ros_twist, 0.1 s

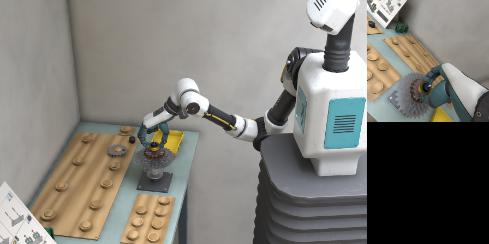R 476 -297 156, 5 0 -100, 100 0 5, 32, tips 15 22 124, 24 69 125, 6 69 125, -10 41 56, -22 41 51. Base. Camera 495 1291 1208, -6 -85 -52, -100 7 0

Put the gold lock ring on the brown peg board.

twist: {linear: {x: 0.003, y: 0.000, z: 0.005}, angular: {x: -0.01, y: -0.01, z: 0.56}}
gripper: {position: 0.017}
thumb: {thumb_x: 0.000, thumb_y: 0.000, thumb_z: 0.000}
index: {index_x: 0.000, index_y: 0.000, index_z: 0.000}
middle: {middle_x: 0.000, middle_y: 0.000, middle_z: 0.000}
ring: {ring_x: 0.000, ring_y: 0.000, ring_z: 0.000}
little: {little_x: 0.000, little_y: 0.000, little_z: 0.000}
cmd_vel: {linear: {x: 0.000, y: 0.000}, angular: {z: 0.00}}
